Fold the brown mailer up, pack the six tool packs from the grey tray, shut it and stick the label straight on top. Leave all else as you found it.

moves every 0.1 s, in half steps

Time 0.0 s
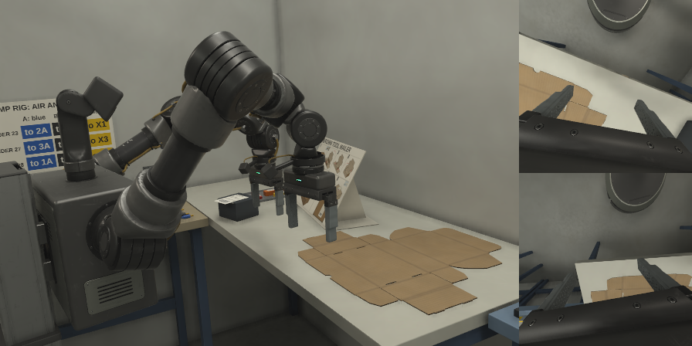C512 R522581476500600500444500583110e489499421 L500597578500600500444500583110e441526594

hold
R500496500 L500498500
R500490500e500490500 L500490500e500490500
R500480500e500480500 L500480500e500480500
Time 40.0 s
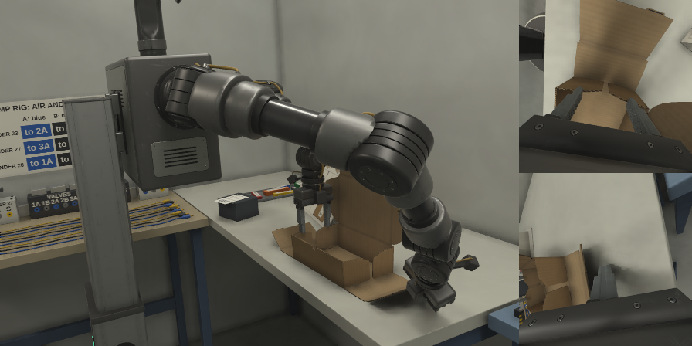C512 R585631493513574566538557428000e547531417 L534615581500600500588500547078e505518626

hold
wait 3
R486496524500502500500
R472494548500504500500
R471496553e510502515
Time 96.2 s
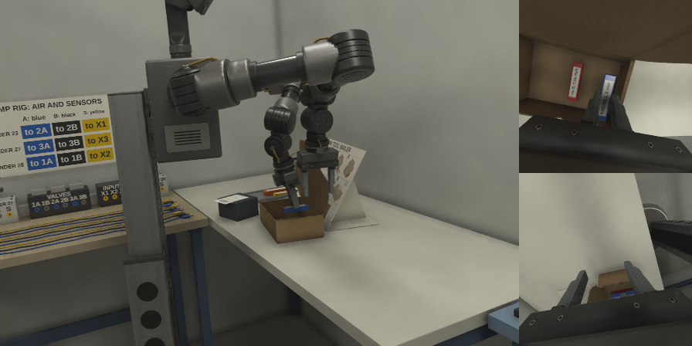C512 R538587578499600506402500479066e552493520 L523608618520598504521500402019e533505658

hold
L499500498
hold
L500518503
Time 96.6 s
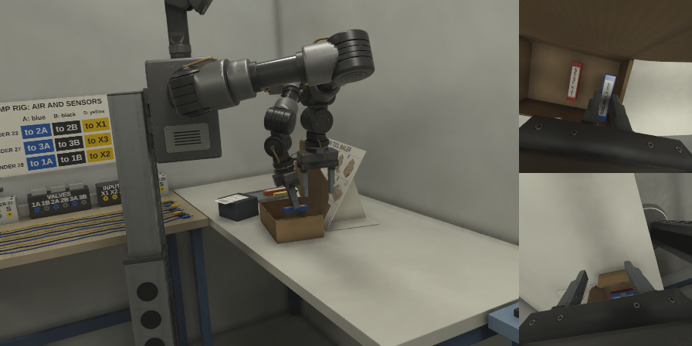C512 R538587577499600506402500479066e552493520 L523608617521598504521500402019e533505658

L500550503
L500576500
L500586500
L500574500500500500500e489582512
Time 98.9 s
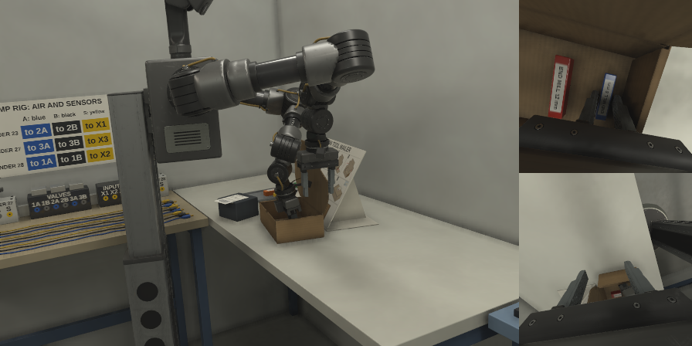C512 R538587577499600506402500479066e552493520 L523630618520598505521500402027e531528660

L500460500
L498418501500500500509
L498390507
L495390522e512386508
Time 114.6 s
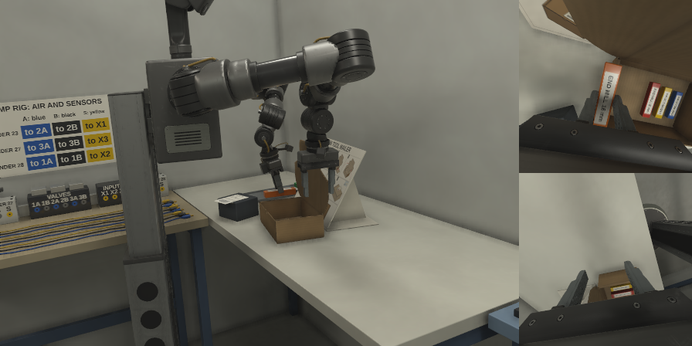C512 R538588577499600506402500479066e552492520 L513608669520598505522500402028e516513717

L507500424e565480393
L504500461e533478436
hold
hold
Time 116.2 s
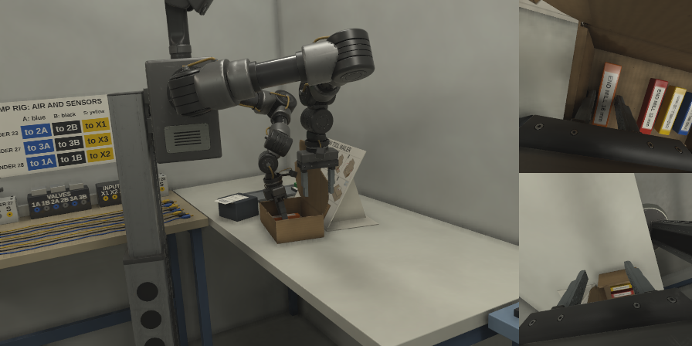C512 R538587577499600506402500479066e552492520 L514629658520598505521500402035e520531706

hold
hold
hold
L500462500e514462489
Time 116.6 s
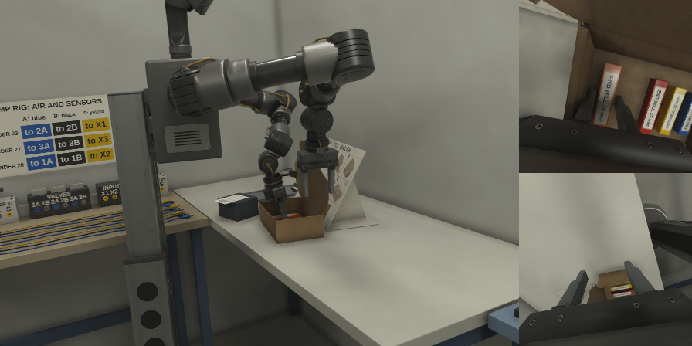C512 R538587577499600506402500479066e552492520 L514629659520598504521500402035e519531706

L500424500
L500396503
L498392517500496500495
L496424558500480500500
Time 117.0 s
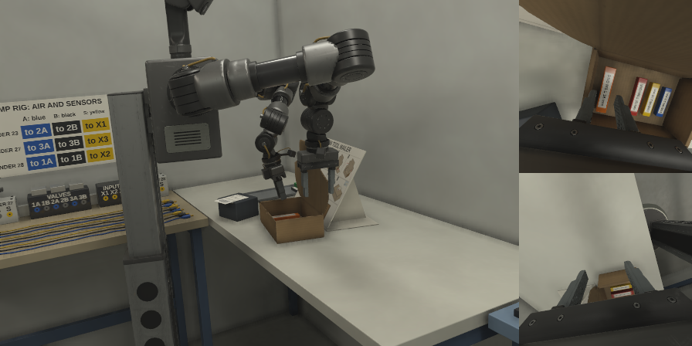C512 R538587577499600507402500479066e552492520 L514608661521598505523500403030e523514705

L493464599500464500500e450454590
L489496623501456502500e425480613
L490506627500454500500e404492620
L490510627500456500500e388496615
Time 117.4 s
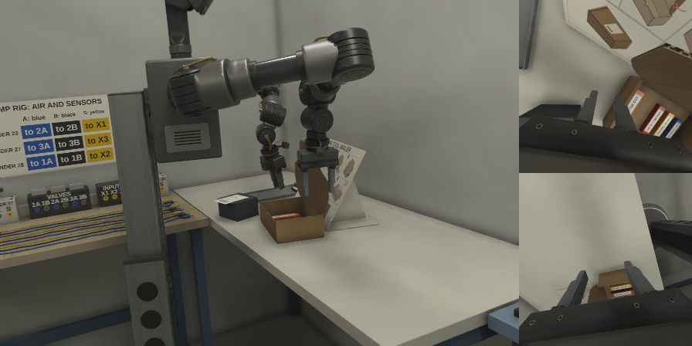C512 R538587578499600506402500479066e552492520 L512607686518598510552500415030e509507727

L488514624500456500500e376512607
L489508623500456500500e373512594
L491508624500456500500
L491510624500456500500
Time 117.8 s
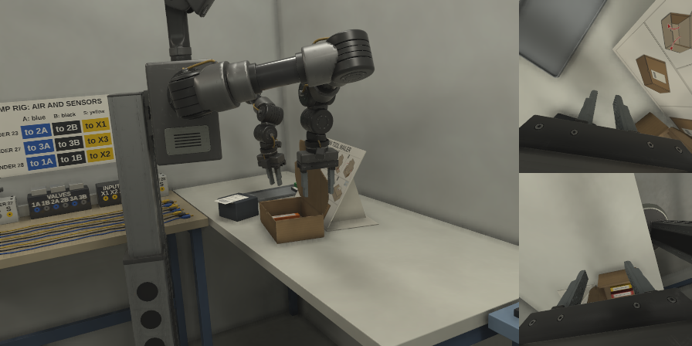C512 R538587577499600507402500479066e552493519 L510610712513598515576500435030e482509747

L491510621502456499500
L492510623503456500500
L499508622503456500500
L520506616500450500500
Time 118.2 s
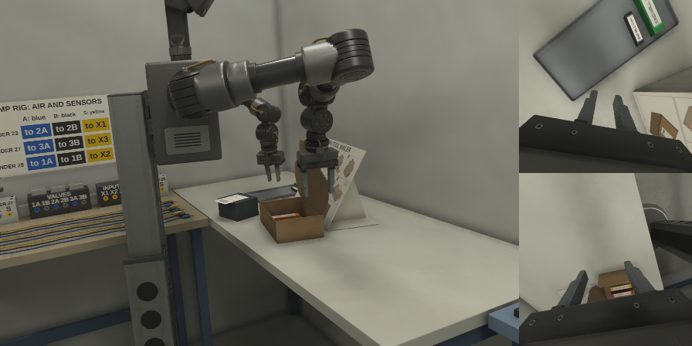C512 R538587577499600506402500479066e552492520 L509612737507598519593500463030e465510754

L542504605500444500500
L566500593502442499500
L580498585503440500500
L583498576503440500500
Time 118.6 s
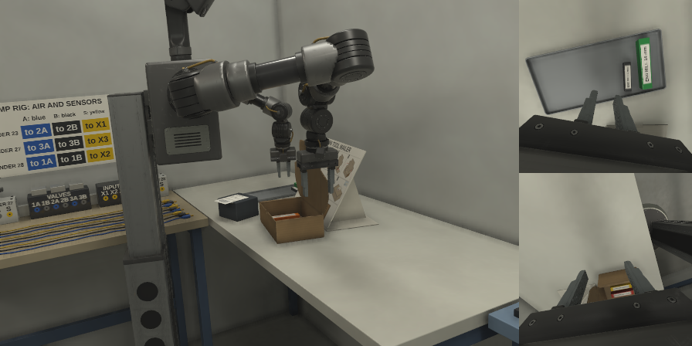C512 R538587578499600506402500479066e552492520 L520612755500598520600500500030e471510752

L580502569502442499500
L558520548502460499500
L533538527500480500500
L513530510500492500500
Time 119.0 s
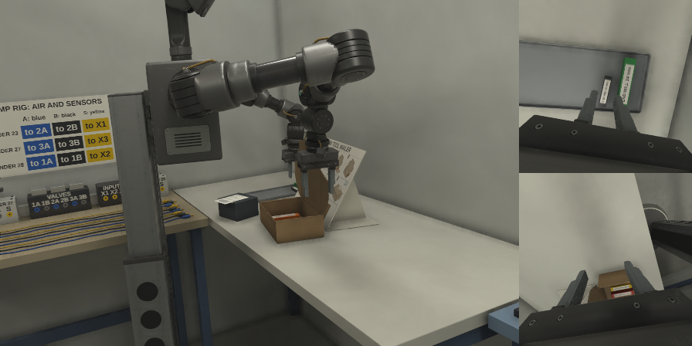C512 R538587577499600506402500479066e552492520 L533617766493598519595501530030e486515745

L504512502502498499500
L502500496
hold
hold
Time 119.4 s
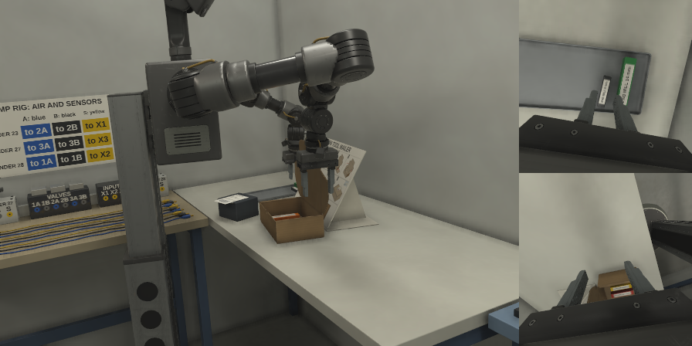C512 R538587577499600506402500479066e552492520 L533617766494598520595500530030e487516744

L500530500
L500556500
L499560498
L499546498500502500500
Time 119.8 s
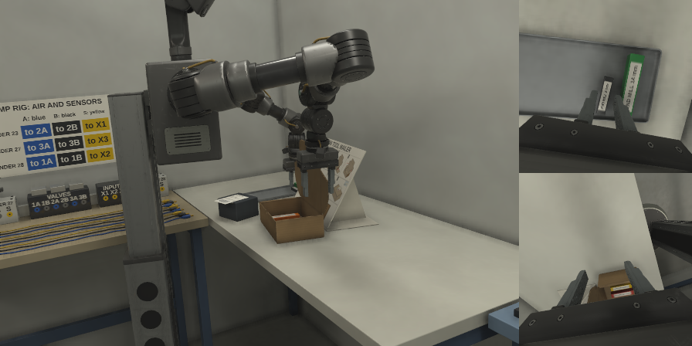C512 R538587578499600506402500479066e552492520 L533627766494598520595500530030e489522742

L499526498
L499508498
hold
L499500498500500500470
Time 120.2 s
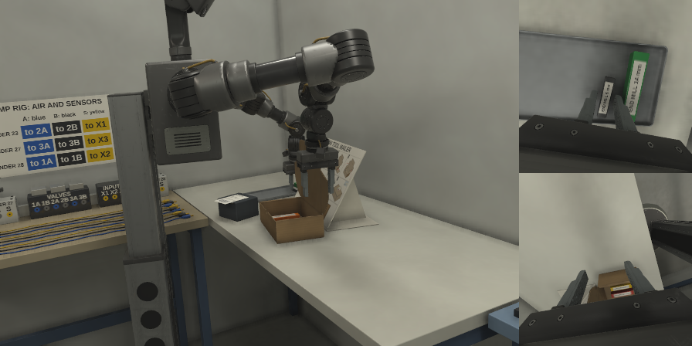C512 R538587577499600506402500479066e552492520 L533629766494598520596500529030e490524741

L500500500
hold
hold
hold
hold
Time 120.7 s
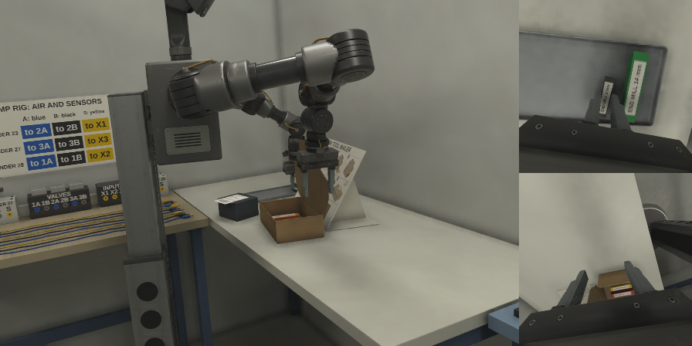C512 R538587577499600506402500479066e552492520 L533629766494598520596500529017e490524741

L500466500
L495432497
L469416487500504500500
L436422470500512500500
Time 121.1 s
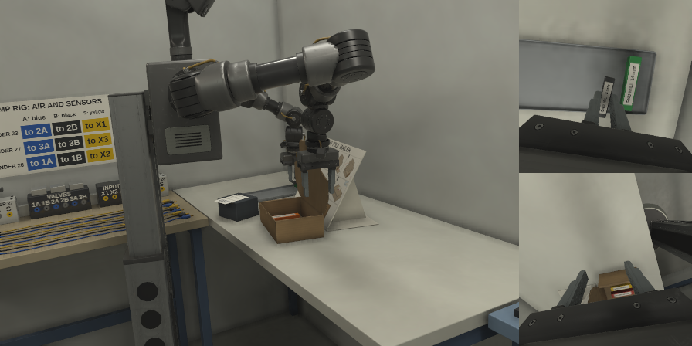C512 R538588577499600506402500479066e552492520 L529617764494598520596500527017e484517746

L409444458500516500500e407454548
L395464451498518501500
L390478448498514501500
L395480441498510501500
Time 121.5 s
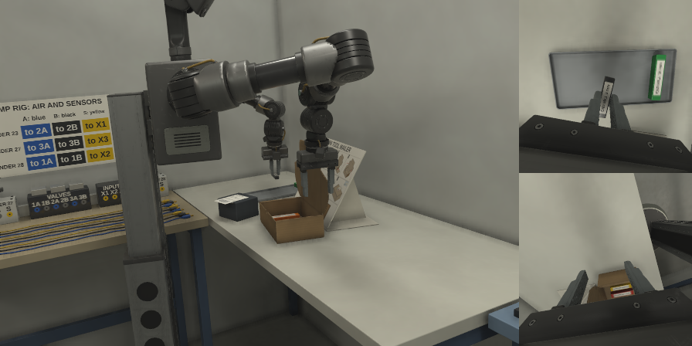C512 R538587577499600506402500479066e552493520 L511609755497598521599499517017e463510755

L418486425498508501500
L449494407500512503500
L486500392500532503500
L513502381500552503500e574502483
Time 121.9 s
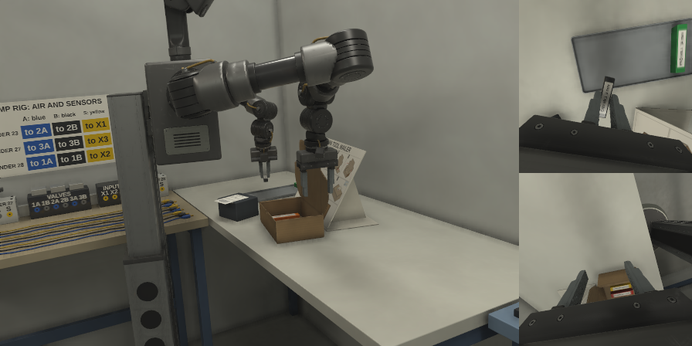C512 R537587577499600506402500479066e552492520 L500607734501598521600500499017e459511756

L523502377498560501500e591500475
L523502377498562501500
L522500379498562501500e608508452
L521500377500564500500e624498437
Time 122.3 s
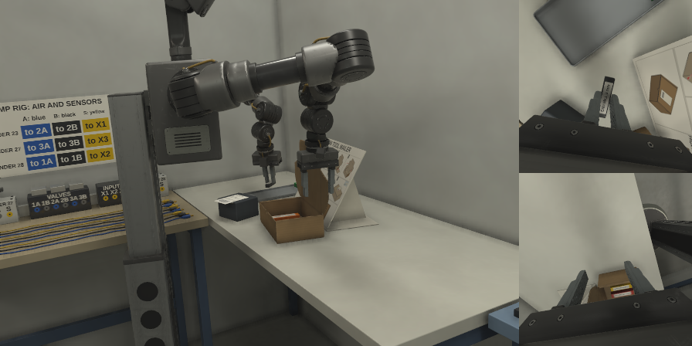C512 R538587578499600506402500479066e552492520 L505607709509598519590500456017e480512748

L521500377500562500500e627500424
L522500376498562501500e623496407
L522500379498562501500e617490396
L522500379500562500500
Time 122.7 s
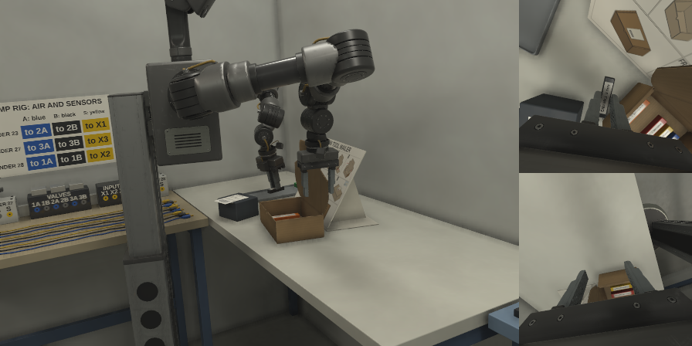C512 R538588577499600506402500479066e552493520 L510608683517598513561500421017e507510729

L520500383500560500500
L518498387498556501500e570498393
L515500405497548500500e558484406
L513500430499536498500e537488431
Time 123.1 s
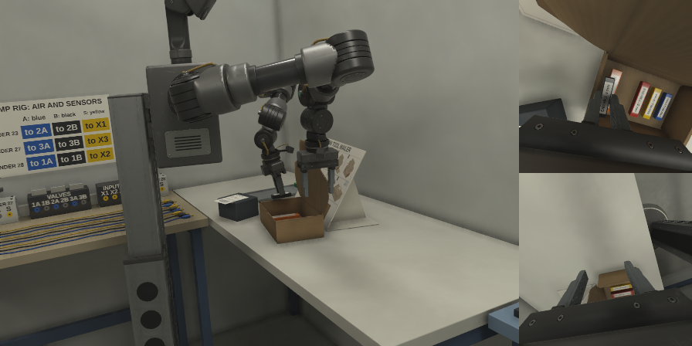C512 R538588577499600506402500479066e552493519 L513608661520598506527500404017e523510706

L505500462500520500500e517500468
L501498486
hold
hold
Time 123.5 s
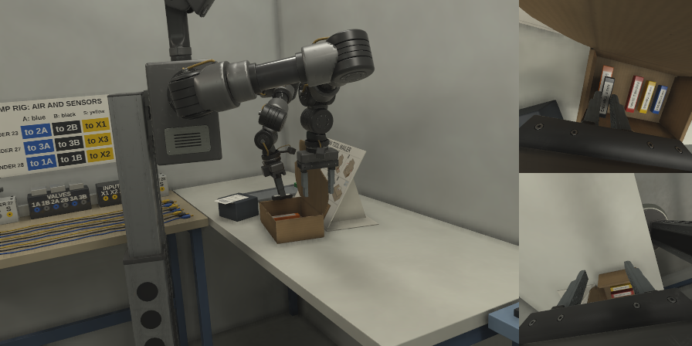C512 R538587577499600506402500479066e552493520 L514608658520598505521500402017e525510701

hold
L502526499
L502552499
L501564502
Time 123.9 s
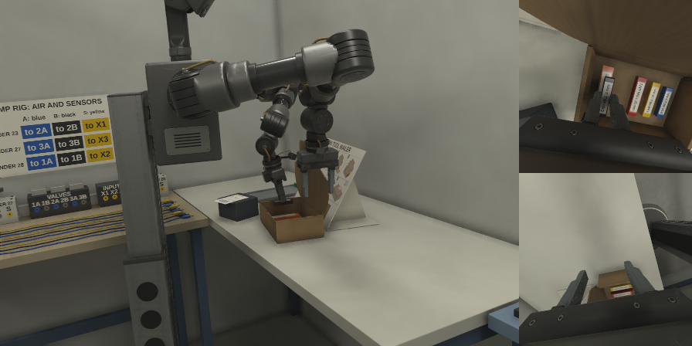C512 R538587577499600506402500479066e552493520 L514615658520598505521501402017e525515702

L498560504
L498548504
L498534501499500498510
L500516500500500500508
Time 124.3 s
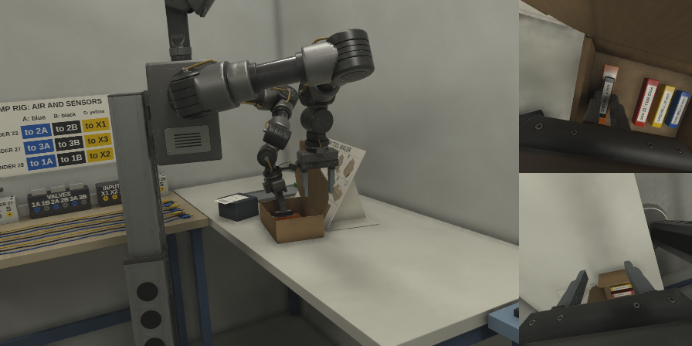C512 R538587578499600506402500479066e552492520 L514624659520598505522500402017e522525705

L500506500
hold
hold
hold
L499460498e512460490
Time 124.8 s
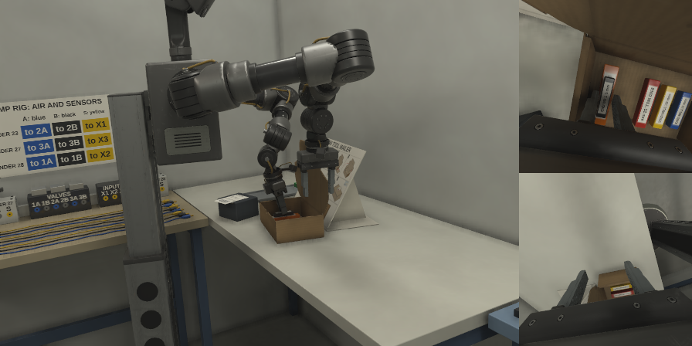C512 R538587577499600506402500479066e552493520 L514624659520598505522500402025e522526705

L500420503500498500515e518422490
L500406528500492500500e498408517
L497420559500482500500e476416556
L496454596500472500500
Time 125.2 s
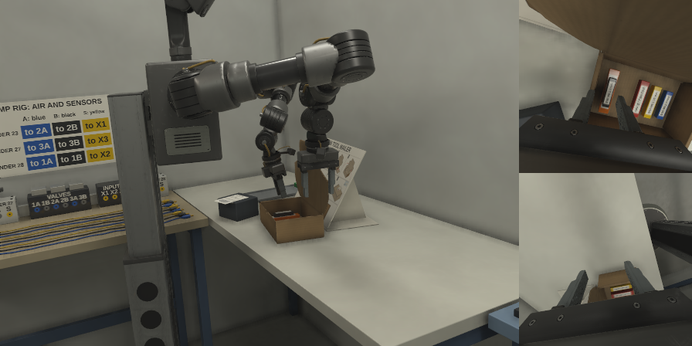C512 R538588577499600507402500479066e552493520 L514608664520598506528500404040e522509709

L494488622500464500500
L492508636500460500500
L493510633500460500500
L493508630500460500500e369512608
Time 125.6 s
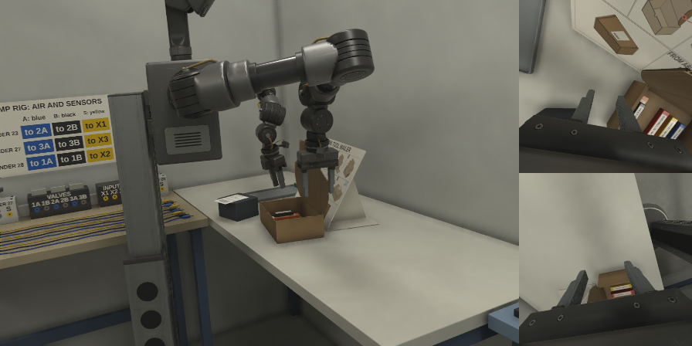C512 R538587578499600506402500479066e552492520 L513607691518598511553500415040e500507735

L493506627500460500500
L493506627502460499500
L496506630502458499500
L493510630500458500500e402498539
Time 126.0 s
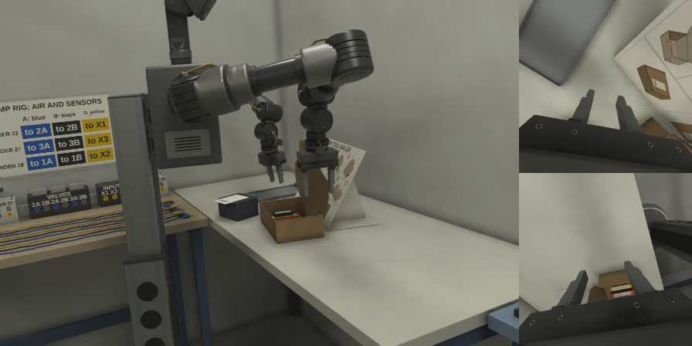C512 R538587577499600506402500479066e552493519 L511609717514598515575500434040e474509751

L494510632500460500500e418492526
L500508629503458500500e443496519
L513506624503454500500e469504510
L542502611500446500500e513502497
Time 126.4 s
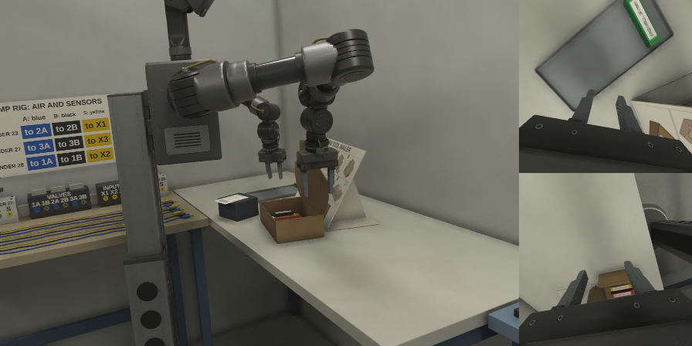C512 R538587578499600506402500479066e552493520 L511610744508598519592500460040e461509755

L568500599500438500500e559500483
L588500585503436500500e588504469
L594500580503436500500e608508458
L588504570503442500500
